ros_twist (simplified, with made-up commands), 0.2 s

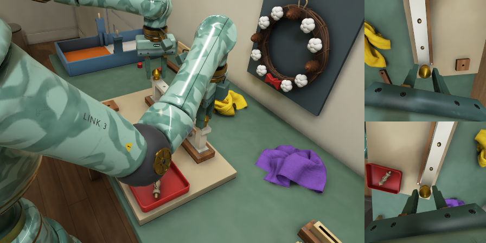R 483 -167 150, 0 0 -100, 96 30 0, 35. L 536 90 142, 0 0 -100, -86 51 0, 36. Base. Camera 73 -492 561, 55 54 -63, 73 -68 5

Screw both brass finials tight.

right_twist: {linear: {x: -0.002, y: 0.002, z: -0.003}, angular: {x: -0.01, y: -0.01, z: 2.23}}
right_gripper: {position: 0.035}
left_twist: {linear: {x: 0.003, y: 0.000, z: 0.001}, angular: {x: -0.04, y: 0.00, z: 2.21}}
left_gripper: {position: 0.036}
cmd_vel: {linear: {x: 0.000, y: 0.000}, angular: {z: 0.00}}
